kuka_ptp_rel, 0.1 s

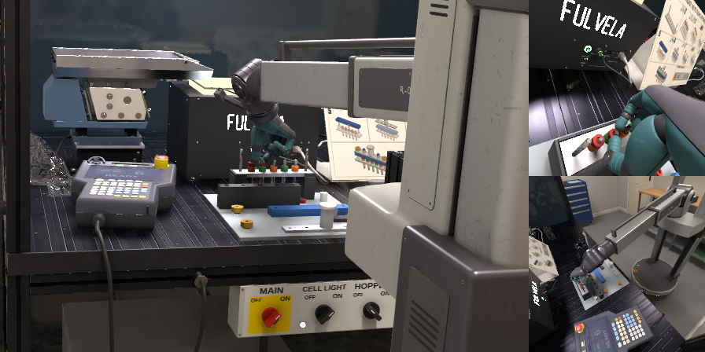R joints -12 83 292 -33 -64 74, 898 93 83, 8 6 -99, 64 -77 0, 0, tips 18 35 105, 20 58 104, 7 33 70, -8 29 64, -17 31 57. Torso joints 673. Base. Camera -886 638 509, 93 -29 -23, -28 -96 6

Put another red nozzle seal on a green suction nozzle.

GRIP(2.9)
SET_thumb({thumb_x 0.0, thumb_y -2.9, thumb_z -0.6})
SET_index({index_x -1.0, index_y 3.5, index_z 0.4})
SET_middle({middle_x 0.0, middle_y 0.9, middle_z 4.6})
SET_ring({ring_x 0.2, ring_y 0.5, ring_z 3.7})
SET_little({little_x -0.6, little_y -0.1, little_z 4.9})
